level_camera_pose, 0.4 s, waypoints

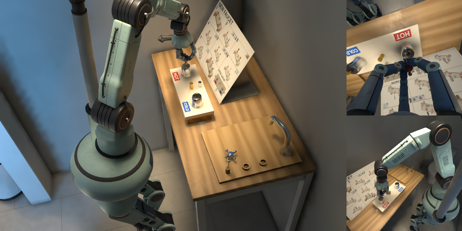R -50 1149 1350, 4 100 5, 56 -7 83, 12, tips 0 -6 145, 16 8 146, -17 8 146. Base. Camera 1323, -7 75 66, 100 9 0
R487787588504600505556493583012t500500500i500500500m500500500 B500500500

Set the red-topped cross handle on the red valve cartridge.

R486789589504600507553492584001t500504498i488496495m512495495 B499500500
